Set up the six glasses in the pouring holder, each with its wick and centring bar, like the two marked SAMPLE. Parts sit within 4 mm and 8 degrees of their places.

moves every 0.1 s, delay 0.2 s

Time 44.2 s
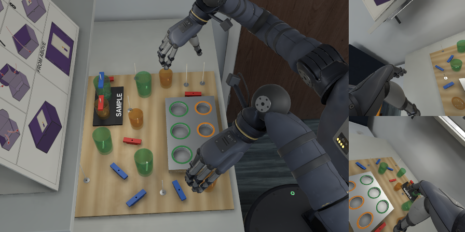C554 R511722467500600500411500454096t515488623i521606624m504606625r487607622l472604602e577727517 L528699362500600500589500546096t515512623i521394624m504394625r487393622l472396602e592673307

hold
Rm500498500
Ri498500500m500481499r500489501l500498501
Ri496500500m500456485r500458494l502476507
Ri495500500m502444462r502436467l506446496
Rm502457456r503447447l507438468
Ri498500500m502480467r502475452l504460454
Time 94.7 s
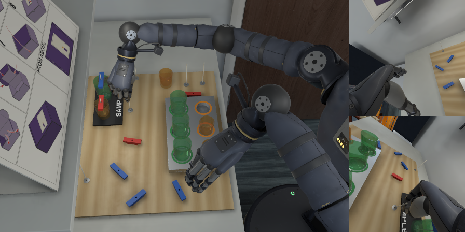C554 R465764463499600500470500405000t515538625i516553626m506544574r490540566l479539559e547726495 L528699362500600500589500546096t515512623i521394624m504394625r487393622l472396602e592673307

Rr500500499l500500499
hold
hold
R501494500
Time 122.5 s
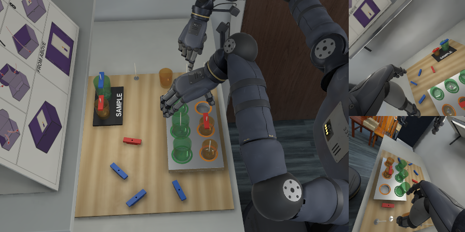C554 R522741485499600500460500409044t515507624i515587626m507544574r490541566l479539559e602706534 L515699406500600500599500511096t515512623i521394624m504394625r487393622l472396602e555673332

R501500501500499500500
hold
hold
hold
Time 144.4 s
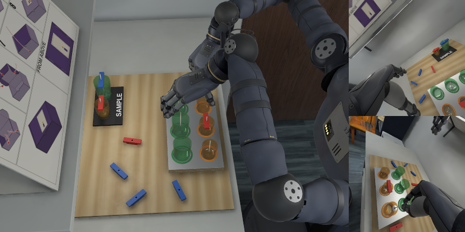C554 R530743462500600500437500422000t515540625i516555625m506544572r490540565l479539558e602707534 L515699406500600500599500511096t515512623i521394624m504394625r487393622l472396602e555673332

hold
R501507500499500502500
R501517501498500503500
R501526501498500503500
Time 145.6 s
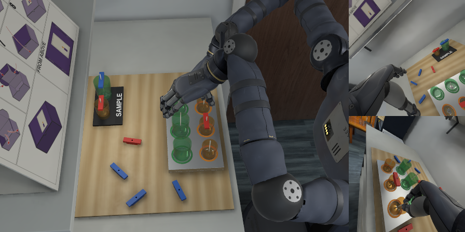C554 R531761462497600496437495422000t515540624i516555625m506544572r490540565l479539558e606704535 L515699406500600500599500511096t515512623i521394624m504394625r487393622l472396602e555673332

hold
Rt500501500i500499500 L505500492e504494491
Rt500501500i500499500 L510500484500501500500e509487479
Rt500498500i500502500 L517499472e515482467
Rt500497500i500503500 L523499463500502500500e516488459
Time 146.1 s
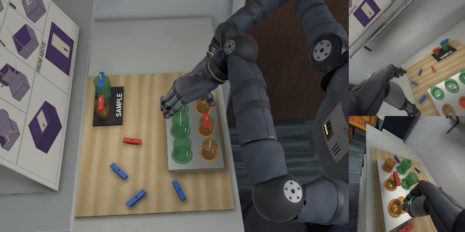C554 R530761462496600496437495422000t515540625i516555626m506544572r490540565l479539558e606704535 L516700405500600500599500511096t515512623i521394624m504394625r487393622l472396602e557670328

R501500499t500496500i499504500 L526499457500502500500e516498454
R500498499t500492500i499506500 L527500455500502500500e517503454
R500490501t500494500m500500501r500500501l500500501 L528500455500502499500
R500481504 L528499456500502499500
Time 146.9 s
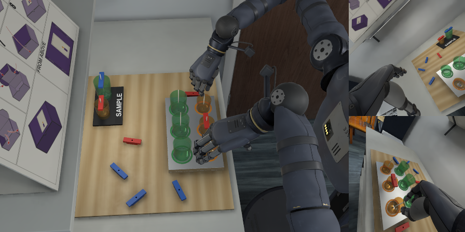C554 R530752466496600497437495422007t514532625i515562625m506544574r490540566l479539559e610697535 L538699369500600501600500505096t515512623i521394624m504394625r487393622l472396602e575672290

R501498553502500498500 L518500472500502499500
R501505549502500498500 L511500482
R500509536 L504500492
R499510522501500499500 L501500498
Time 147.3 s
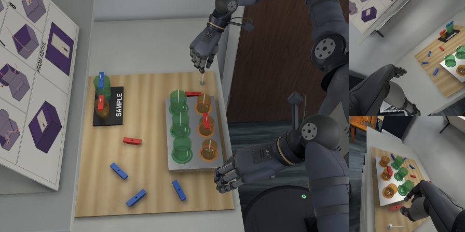C554 R531747487499600499437498422007t515532625i515562626m506544575r490540566l479539559e619689535 L547700354500600501600500502096t515512623i521394624m504394625r487393622l472396602e586676278

R500507510
hold
hold
hold
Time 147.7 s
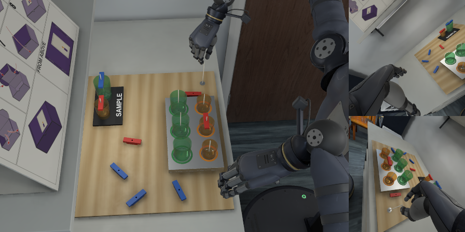C554 R531751495500600500437500422007t515532625i515562626m506544575r490540566l479539559e619689535 L548700353500600500600500502096t515512623i521394624m504394625r487393622l472396602e586677278

R499507500
R499514500
R499515500
R500512500
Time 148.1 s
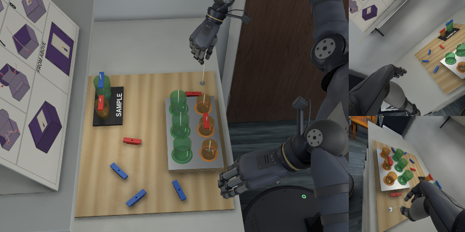C554 R531752495500600500437500422007t515532625i515562626m506544575r490540566l479539559e619689535 L548700353500600500600500502096t515512623i521394624m504394625r487393622l472396602e586677278

R500507500
hold
hold
hold
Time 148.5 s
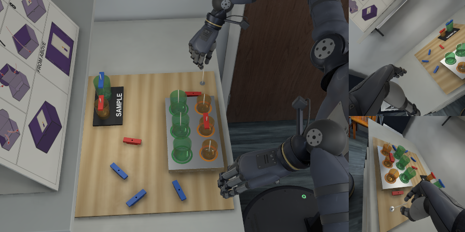C554 R531757495500600500437500422007t515532625i515562626m506544575r490540566l479539559e618690535 L548700353500600500600500502096t515512623i521394624m504394625r487393622l472396602e586676278

hold
R499501501
hold
R500500500
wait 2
Rt500505500i501496500
Rt500506500i501495500
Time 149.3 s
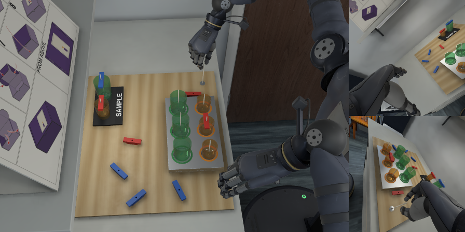C554 R531757495500600500437500422007t515532625i515562626m506544575r490540566l479539559e618690535 L548700353500600500600500502096t515512623i521394624m504394625r487393622l472396602e586677278

Ri501495500
Rt500506500i500495500
Rt500505500i500495500
Rt500505500i501495500
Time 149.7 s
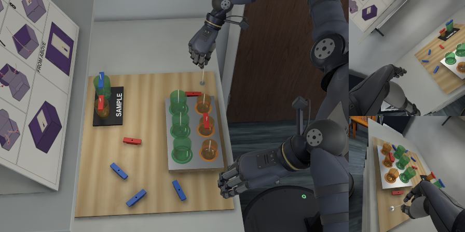C554 R531757495500600500437500422000t515538625i516557626m506544575r490540566l479539559e618690535 L548700353500600500600500502096t515512623i521394624m504394625r487393622l472396602e586677278

Rt500502499i501497499
Rt500502499i500498499m500500499r500500499
Ri500499499m500500498l500500499
hold
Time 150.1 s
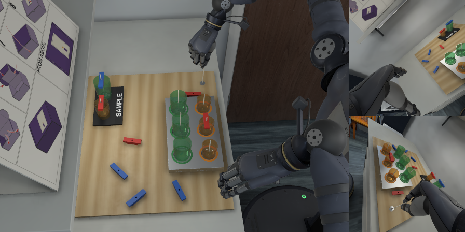C554 R531757495500600500437500422000t515539625i517555626m506544574r490540566l479539559e618690535 L548700353500600500600500502096t515512623i521394624m504394625r487393622l472396602e586677278

hold
R500494500
R500486500
R500473499
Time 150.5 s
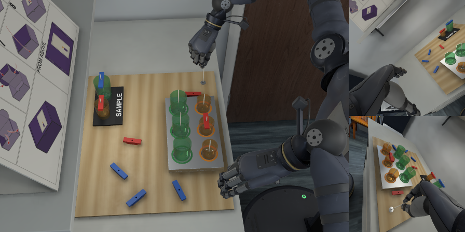C554 R531756495500600500437500422000t515540625i516555626m506544573r490540565l478539559e618690535 L548700353500600500600500502096t515512623i521394624m504394625r487393622l472396602e586677278

R500462496
R498455490
R496452482
R493457471
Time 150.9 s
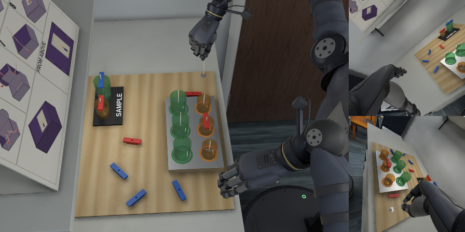C554 R530741493500600500437500422000t515540625i516555626m506544573r490540565l478539559e619689535 L548699353500600500600500502096t515512623i521394624m504394625r487393622l472396602e586677278

R491464463
R489473456
R487480453
R487487450
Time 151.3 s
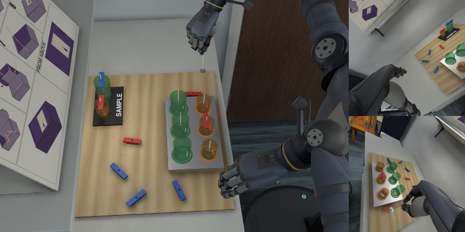C554 R527725478500600500437500422000t515540625i516555626m506544573r490540565l478539558e605702535 L548699353500600500600500502096t515512623i521394624m504394625r487393622l472396602e586676278

R487491447
R488495446
R488498446
R488501447499500501500
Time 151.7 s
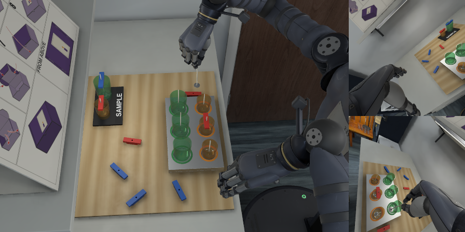C554 R521721456500600500437500422000t515540625i516555626m506544573r490540565l478539558e578719523 L548700353500600500600500502096t515512623i521394624m504394625r487393622l472396602e586676278

R487502447
R487504447
R488506448
R489511452 L500500499
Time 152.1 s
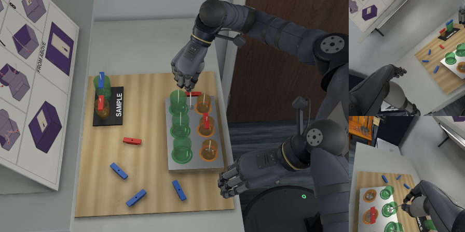C554 R516721433500600500437499422000t515540625i516555626m506544573r490540565l478539558e560722508 L548700353500600500600500502096t515512623i521394624m504394625r487393622l472396602e586676278

R490515459
R494518473
R498517488
R500510497
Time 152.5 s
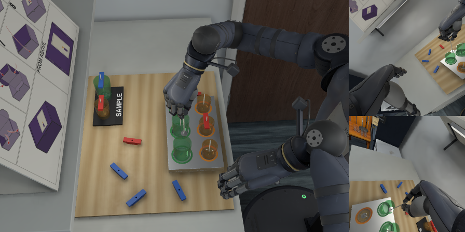C554 R511727415500600500437500422000t515540625i516555626m506544573r490540565l478539558e551725496 L548700353500600500600500502096t515512623i521394624m504394625r487393622l472396602e586677278

hold
hold
hold
R500508500499500500500
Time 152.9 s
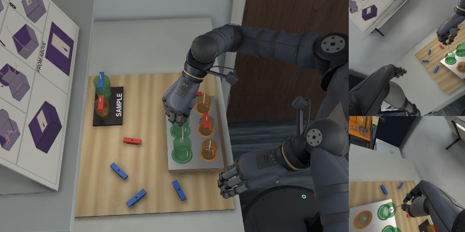C554 R511730415499600499437499422000t515540625i516555626m506544573r490540565l478539558e551726496 L548700353500600500600500502096t515512623i521394624m504394625r487393622l472396602e586677278

R501516501498500501500
R501525502498500502500
R501530501498500502500e514515512
R500533500
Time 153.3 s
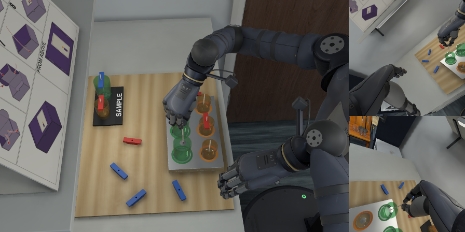C554 R512736415498600497437497422000t515540625i516555626m506544573r490540565l478539558e555730498 L548700353500600500600500502096t515512623i521394624m504394625r487393622l472396602e586677278

R500532500
R500526500
R500519500
R500512500
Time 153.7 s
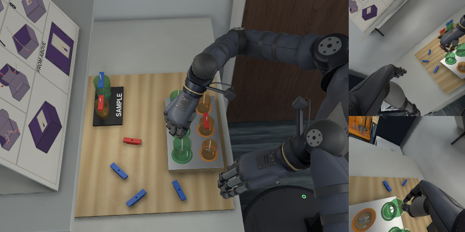C554 R512750415497600496437495422000t515540625i516555626m506544573r490540565l478539558e559736501 L548700353500600500600500502096t515512623i521394624m504394625r487393622l472396602e586677278

R501508500
hold
R500501500
hold
